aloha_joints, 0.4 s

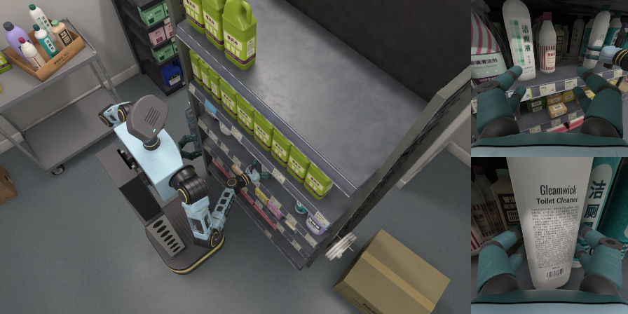R joints -17 26 -25 107 91 35 17, 501 -218 96, 100 -7 0, -7 -100 0, 70, tips 19 -40 131, 19 46 131, -19 46 131, -19 -41 131. L joints -23 52 -67 124 73 60 25, 273 98 106, 94 -33 0, -33 -94 0, 80, tips 19 48 131, 19 -48 131, -19 -48 131, -19 48 131. Torso joints 734. Base. Camera -97 -771 1655, 28 39 -88, 78 -62 -3
[-0.397, 0.915, -1.163, 2.165, 1.276, 1.054, 0.437, 0.71, 0.019, 0.048, 0.131, 0.019, -0.048, 0.131, -0.019, -0.048, 0.131, -0.019, 0.048, 0.131, -0.296, 0.446, -0.436, 1.868, 1.583, 0.611, 0.295, 0.62, 0.019, -0.040, 0.131, 0.019, 0.046, 0.131, -0.019, 0.046, 0.131, -0.019, -0.041, 0.131, 0.734, 0.000, 0.000, 0.000]

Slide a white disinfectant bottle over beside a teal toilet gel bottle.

[-0.396, 0.915, -1.163, 2.165, 1.276, 1.054, 0.437, 0.72, 0.019, 0.048, 0.131, 0.019, -0.048, 0.131, -0.019, -0.048, 0.131, -0.019, 0.048, 0.131, -0.296, 0.446, -0.436, 1.868, 1.584, 0.611, 0.293, 0.80, 0.019, -0.052, 0.131, 0.019, 0.053, 0.132, -0.019, 0.053, 0.131, -0.019, -0.053, 0.131, 0.734, 0.000, 0.000, 0.000]
